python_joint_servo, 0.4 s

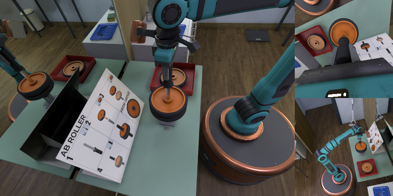R joints -31 -10 97 0 92 31, 486 253 337, 0 0 -100, 0 100 0, 32. Camera 368 645 734, 30 -53 -79, -93 -35 -12
arm.servo_j([-0.535, -0.167, 1.694, 0.003, 1.609, 0.540])
arm.gripper.move(0.032)

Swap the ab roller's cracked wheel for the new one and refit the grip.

arm.servo_j([-0.536, -0.170, 1.743, 0.003, 1.564, 0.541])
arm.gripper.move(0.022)
